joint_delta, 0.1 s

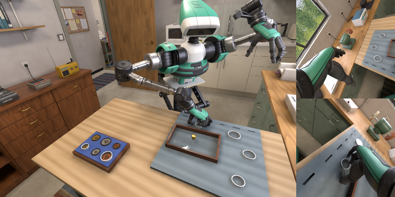R joints 113 82 -121 128 83 -37 -5, 421 -206 15, 0 0 -100, 64 77 0, 36, tips 16 12 112, 15 82 113, 7 44 74, -10 40 66, -22 39 59. L joints 124 27 -73 99 79 -102 68, 493 27 363, 0 0 -100, -100 0 0, 96, tips 15 12 123, 21 -106 124, 4 -106 125, -13 -107 122, -28 -104 102. Torso joints 198. Base. Camera 905 -671 564, -81 31 -49, 39 92 -8

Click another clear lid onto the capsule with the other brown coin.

R495500501500497502501501t500500500i500500500m500500500r500501499l500500500 L500500500499500500500500 B500500500
